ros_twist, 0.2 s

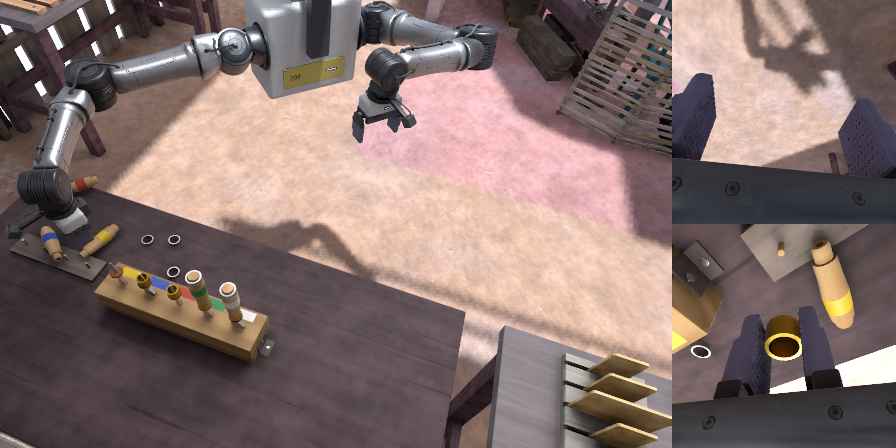R 361 -745 129, 0 1 -100, -93 -37 0, 24. L 448 3 277, 0 0 -100, 0 -100 0, 94. Base. Camera 1151 -518 983, -53 32 -79, 45 89 6

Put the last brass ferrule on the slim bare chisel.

right_twist: {linear: {x: 0.222, y: 0.095, z: 0.135}, angular: {x: -0.01, y: 0.01, z: 0.17}}
right_gripper: {position: 0.000}
left_twist: {linear: {x: 0.000, y: 0.000, z: 0.000}, angular: {x: 0.00, y: 0.00, z: 0.00}}
left_gripper: {position: 0.094}
cmd_vel: {linear: {x: 0.000, y: 0.000}, angular: {z: 0.00}}
